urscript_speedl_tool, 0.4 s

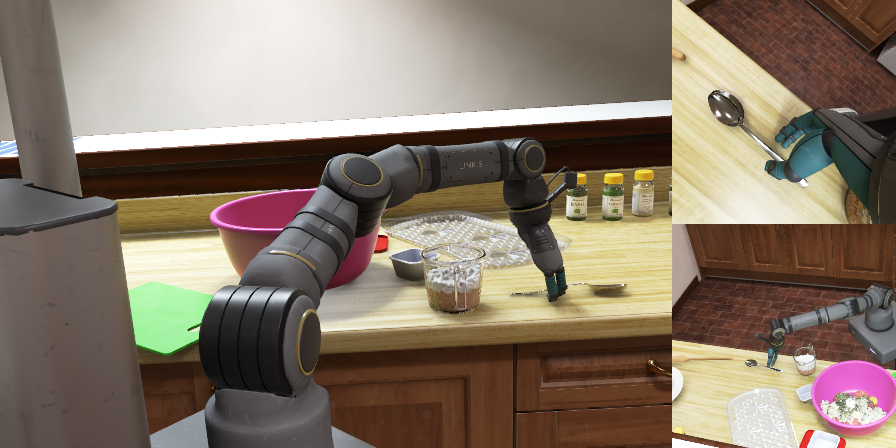R 326 389 1053, 21 80 56, 5 56 -83, 28, tips 13 20 104, 20 59 106, 5 61 106. Camera 414, -2 25 97, 100 6 0

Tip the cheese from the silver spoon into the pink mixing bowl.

speedl(in_tool([0.020, -0.030, -0.126, 0.00, 0.00, 0.00]), a=5)
rq_move(154)
set_thumb([0.000, 0.000, 0.000])
set_index([0.000, 0.000, 0.000])
set_middle([-0.002, -0.020, -0.003])
